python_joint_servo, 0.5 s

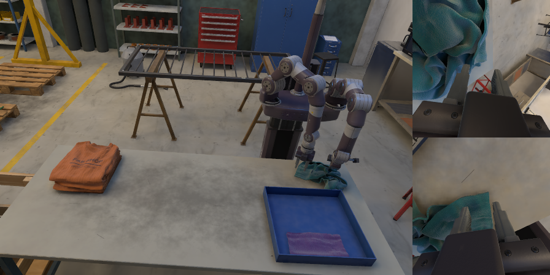R joints -40 32 63 78 -2 8 66, 298 11 905, 0 -1 -100, -42 -91 1, 40. L joints -7 65 13 99 -13 44 -91, 276 197 933, -62 24 -75, -70 27 66, 40. Torso joints 883. Base. Camera 1523 -535 1952, -81 -1 -58, -4 100 5
right.servo_j([-0.703, 0.560, 1.092, 1.358, -0.029, 0.137, 1.160])
right.gripper.move(0.040)
left.servo_j([-0.128, 1.143, 0.223, 1.727, -0.227, 0.767, -1.590])
left.gripper.move(0.040)
torso.move(0.883)
base.move(0.000, 0.000, 0.000)

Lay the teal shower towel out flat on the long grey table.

right.servo_j([-0.728, 0.757, 1.086, 1.215, -0.007, 0.076, 1.172])
left.servo_j([-0.123, 1.280, 0.257, 1.645, -0.274, 0.738, -1.562])
